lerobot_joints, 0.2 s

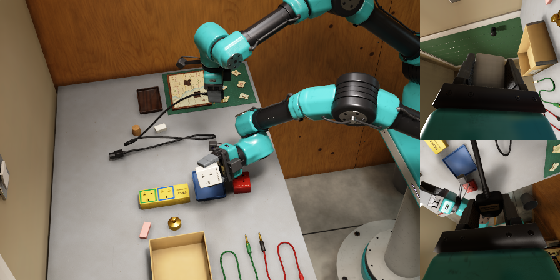R joints -17 45 65 -20 77 38, 738 -148 290, 0 -1 -100, -25 -97 1, 46. L joints -22 62 81 47 -77 21, 805 63 176, 89 45 7, -13 39 -91, 55. Camera 904 1068 1386, -8 -68 -73, -99 16 -5
{"right_j1.pos": -17.1, "right_j2.pos": 45.4, "right_j3.pos": 65.0, "right_j4.pos": -20.0, "right_j5.pos": 77.0, "right_j6.pos": 37.6, "right_grip.pos": 49, "left_j1.pos": -22.4, "left_j2.pos": 62.4, "left_j3.pos": 80.6, "left_j4.pos": 46.6, "left_j5.pos": -76.7, "left_j6.pos": 21.1, "left_grip.pos": 58}

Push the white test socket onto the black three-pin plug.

{"right_j1.pos": -17.2, "right_j2.pos": 45.3, "right_j3.pos": 65.2, "right_j4.pos": -20.5, "right_j5.pos": 76.8, "right_j6.pos": 38.0, "right_grip.pos": 38, "left_j1.pos": -24.1, "left_j2.pos": 64.0, "left_j3.pos": 80.1, "left_j4.pos": 44.5, "left_j5.pos": -83.1, "left_j6.pos": 1.8, "left_grip.pos": 48}
